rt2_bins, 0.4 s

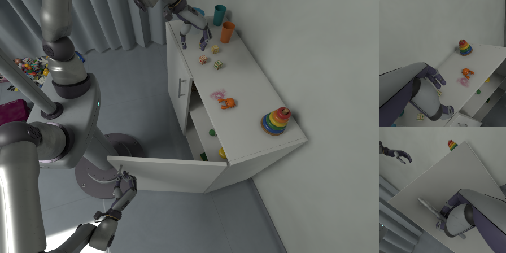R 274 -251 670, -34 92 -18, 94 35 0, 5, tips 17 41 137, 23 63 138, 5 62 137, -13 64 134. L 580 173 1050, 1 -1 -100, -100 -5 -1, 56, tips 17 -16 137, 26 -88 138, 5 -88 138, -15 -88 134. Camera 510 -462 1551, 8 47 -88, 100 -2 8

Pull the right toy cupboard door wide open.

0 140 55 128 127 129 116 244 128 128 128 128 128 128 128 128 128 128 128 128 179 102 83 125 125 144 123 128 127 128 128 129 128 128 128 128 128 128 128
